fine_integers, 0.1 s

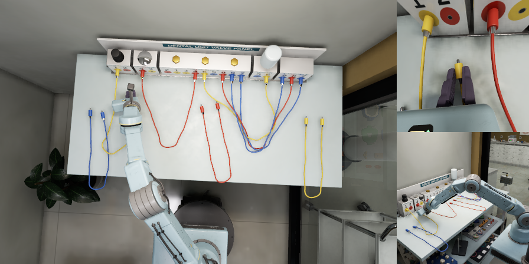R 752 330 31, 74 17 -65, 22 -98 0, 13. Base. Camera 494 35 1264, 9 1 -100, 5 -100 0
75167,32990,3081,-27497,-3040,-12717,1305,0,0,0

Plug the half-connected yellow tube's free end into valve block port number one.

75329,31721,6381,-27626,-2688,-12778,0,5,5,4
